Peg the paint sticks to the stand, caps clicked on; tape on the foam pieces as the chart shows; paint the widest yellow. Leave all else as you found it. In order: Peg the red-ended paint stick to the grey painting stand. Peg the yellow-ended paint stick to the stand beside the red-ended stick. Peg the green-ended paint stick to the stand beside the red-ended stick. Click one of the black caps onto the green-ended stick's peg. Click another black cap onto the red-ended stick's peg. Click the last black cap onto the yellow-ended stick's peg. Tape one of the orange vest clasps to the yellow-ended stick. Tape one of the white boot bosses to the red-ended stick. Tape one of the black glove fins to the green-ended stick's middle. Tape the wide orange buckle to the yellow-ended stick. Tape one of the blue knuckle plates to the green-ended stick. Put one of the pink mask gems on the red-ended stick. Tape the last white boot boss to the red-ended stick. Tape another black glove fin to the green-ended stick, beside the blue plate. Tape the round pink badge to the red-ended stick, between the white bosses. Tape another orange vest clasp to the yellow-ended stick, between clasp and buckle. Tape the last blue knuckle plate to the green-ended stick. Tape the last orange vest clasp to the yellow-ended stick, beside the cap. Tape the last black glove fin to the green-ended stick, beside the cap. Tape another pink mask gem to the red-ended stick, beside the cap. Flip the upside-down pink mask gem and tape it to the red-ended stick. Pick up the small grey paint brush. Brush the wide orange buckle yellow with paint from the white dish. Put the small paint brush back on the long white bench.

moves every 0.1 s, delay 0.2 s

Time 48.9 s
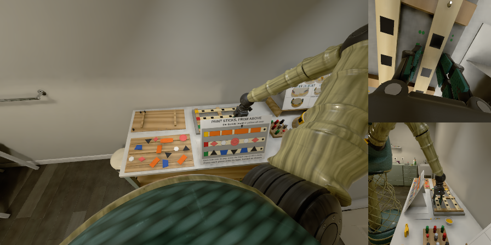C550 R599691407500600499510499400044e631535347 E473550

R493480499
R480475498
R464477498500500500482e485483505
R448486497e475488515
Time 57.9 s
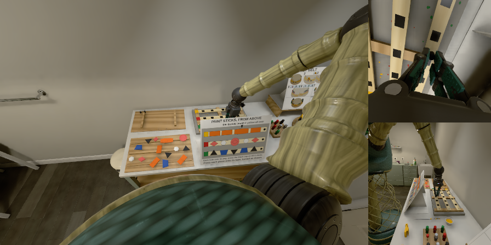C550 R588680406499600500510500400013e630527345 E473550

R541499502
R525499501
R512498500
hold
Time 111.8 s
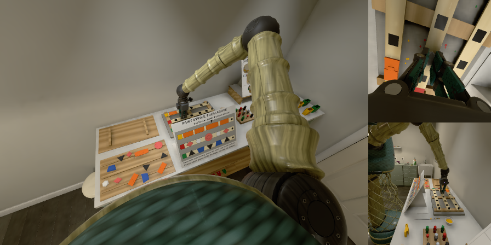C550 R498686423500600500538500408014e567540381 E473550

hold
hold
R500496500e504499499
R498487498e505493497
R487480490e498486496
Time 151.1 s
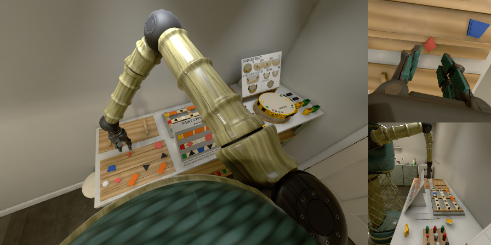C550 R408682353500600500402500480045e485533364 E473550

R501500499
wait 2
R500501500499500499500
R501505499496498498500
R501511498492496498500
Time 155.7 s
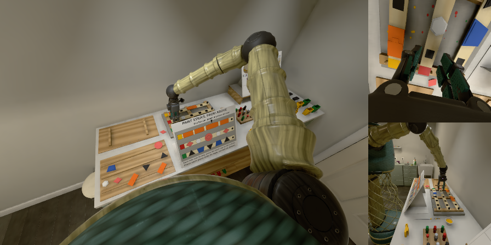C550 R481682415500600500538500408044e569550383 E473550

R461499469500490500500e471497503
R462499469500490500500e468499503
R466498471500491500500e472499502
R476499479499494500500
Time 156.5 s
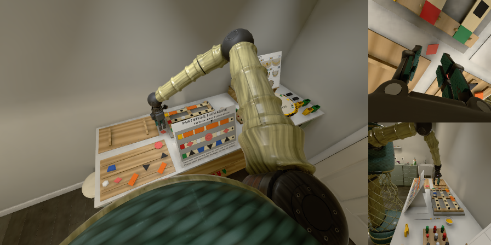C550 R457682395500600500557500418044e551549385 E473550

hold
hold
R501504500497500503500
R501509499494500508500
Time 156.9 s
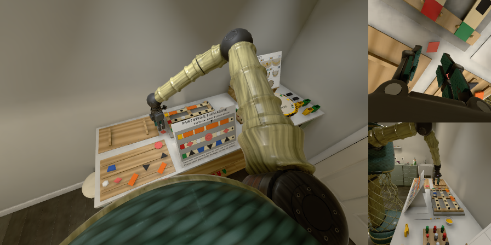C550 R457682395500600500558500418044e551549385 E473550

R503518497490500514500
R504525497487500519500e548550501
R504524499489500516500
R504520500493500511500
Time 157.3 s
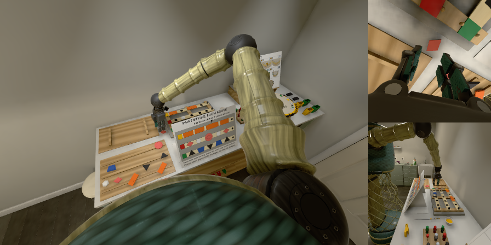C550 R457687394485598489558499419044e564562386 E473550

R500516499
R499513498499501502477
R499507499
hold
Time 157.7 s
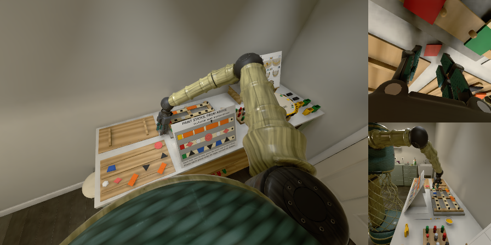C550 R457695393473594480558500419044e570571385 E473550

R501501500
hold
R500494499
R500485500
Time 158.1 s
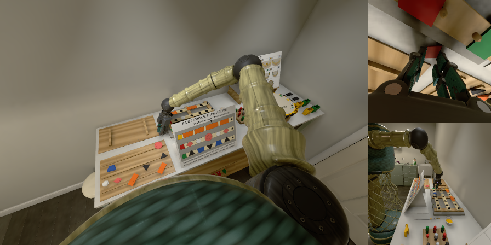C550 R457697394472594480558500418024e569572385 E473550

R503470503500498500500e513486497
R508458507500495500500e521482495
R522464520500489500500e525489494
R537479533500483500500e526501494
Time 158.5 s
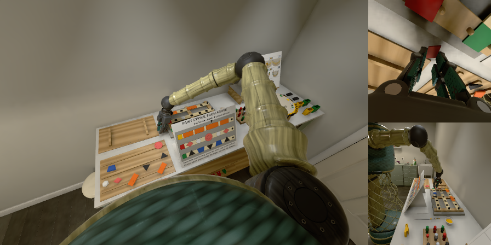C550 R459687394472594480559500419021e575566384 E473550

R544494539499480500500e525511494
R544498540499480500500e519510495
R534502529499484500500e511509497
R519505517500490499500e504508499
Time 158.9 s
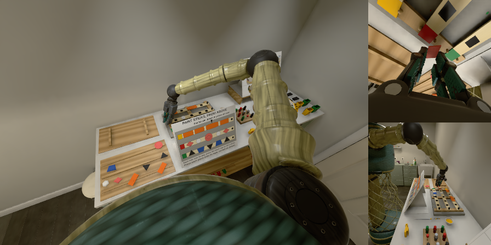C550 R472679406477594475575500434021e583567382 E473550

R509505507501495499500
hold
R500501500
hold
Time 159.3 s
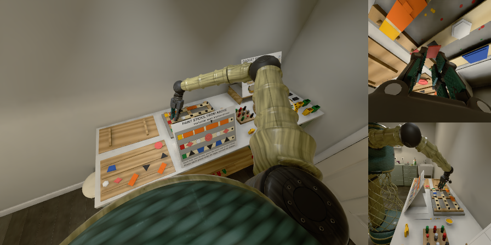C550 R482682415482594471585500447021e587572381 E473550

hold
R499503499
R499509498
R499511498
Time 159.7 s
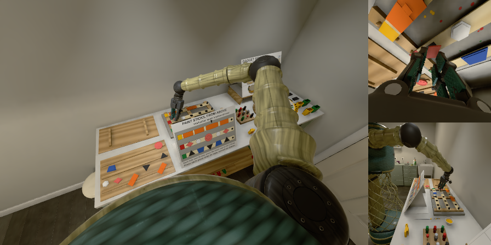C550 R482682415482594471585500447021e586572381 E473550

R500510499500500500515
R500505500
hold
hold
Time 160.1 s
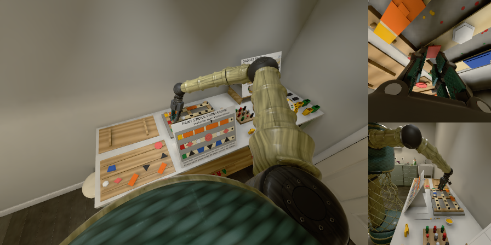C550 R482687415482594471585500447033e585574381 E473550

hold
R499496500501500499500
R500492501503500498500
R501495502511500493500
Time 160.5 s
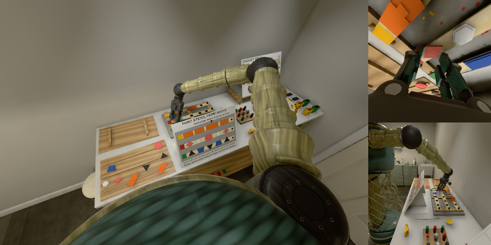C550 R482686415482594471585500447036e585573381 E473550

R503501503519500488500
R501502504519499488500
R501501504515500491478
R501501502509500494500
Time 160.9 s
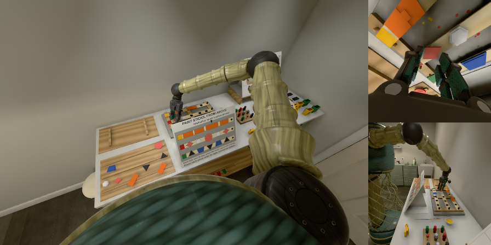C550 R482685416491598485585500447036e581566382 E473550

hold
hold
hold
R499501500e501504500
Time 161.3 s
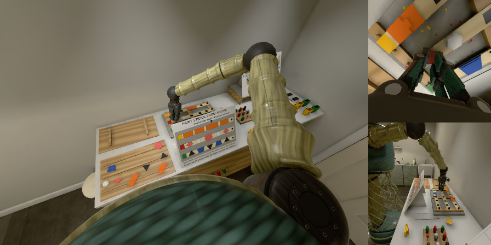C550 R483686417500600500585500447014e576560383 E473550

R499504499
R500506499
R500505500
R500504500
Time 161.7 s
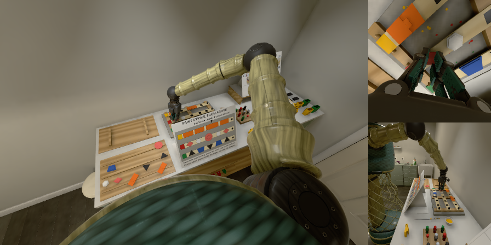C550 R483686417500600500585500447014e576561383 E473550

hold
hold
R500494500
R499486498500501500500
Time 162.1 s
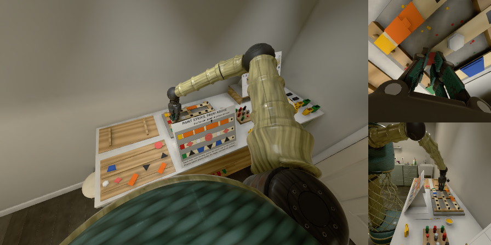C550 R483687417500600500585500447014e576561383 E473550

R492480487500508500500e503489498
R485479474500515500534e497488499
R477486462500523500500e488488501
R472495453500529500500e479490503
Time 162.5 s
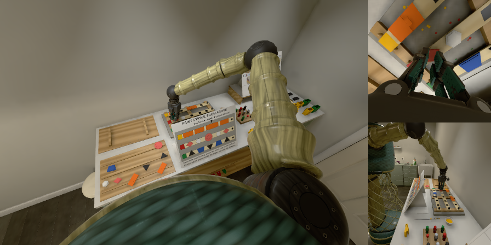C550 R482682415500600500582500443014e577558382 E473550

R469499449499532500500e473492504
R469500448499532500500e471494504
R470500448500532500500e470494503
R470500448500532500500e469497503
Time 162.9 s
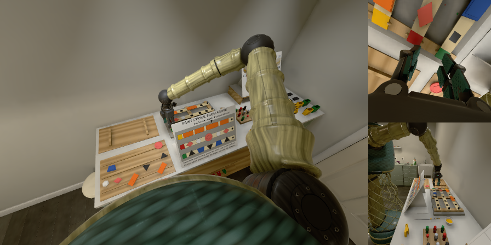C550 R470679394500600500549500413048e567553384 E473550

R470499448499532500500e465496502
R470499448499532500500e463498502
R470500448499532500500e462501501
R471500449499532500500e461503500
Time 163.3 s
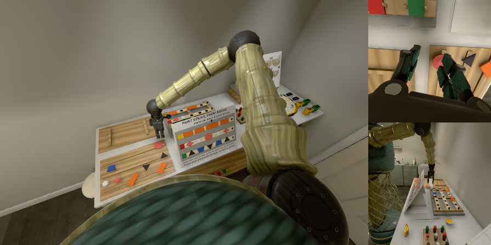C550 R458679375500600500509500400048e556550385 E473550

R473501449500532500500e460505499
R475502449500532500500e460507498
R478504450499531500500e464510498
R482505453499529500500e466512497
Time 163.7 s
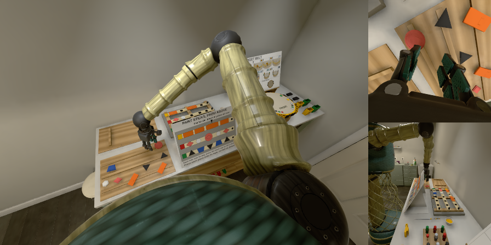C550 R445679350500600501457501410048e534552385 E473550

R487504465500522500500e476510498
R492503477500514501500
R496502489500507501500
R499500497
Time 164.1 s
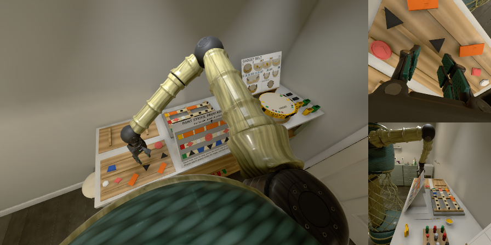C550 R438681332500600501427501432048e523556384 E473550

hold
hold
R492500496499501500496
R483500492499503500500
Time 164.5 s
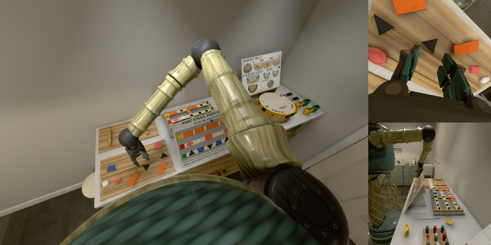C550 R438681331500600501424500435048e522556384 E473550

R469500486500505500500e469507493
R456500480500508500500e457510489
R448500475500509500500e449511485
R445500474500509500500e449512483
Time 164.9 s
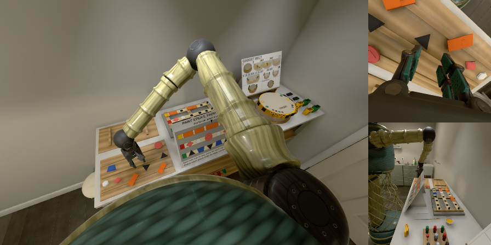C550 R428681326500600500421500439044e510559381 E473550

R444499474500510500500e449513480
R445500474500510500500e451513478
R447500475500510501500e456512478
R452500477500509501500e462511479
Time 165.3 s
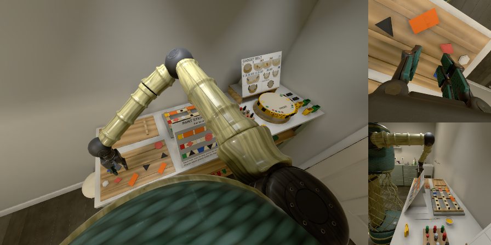C550 R404682315501600500413500451044e488564373 E473550

R464499483501506501500e471509483
R477500489501504501500e481505488
R490500496500502501500
R498500499
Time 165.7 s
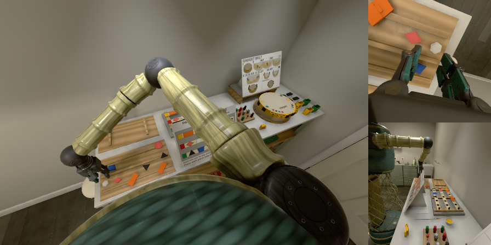C550 R386681307500600500408500461044e475568365 E473550

hold
hold
R500504500505497502500
R501510499510494505500
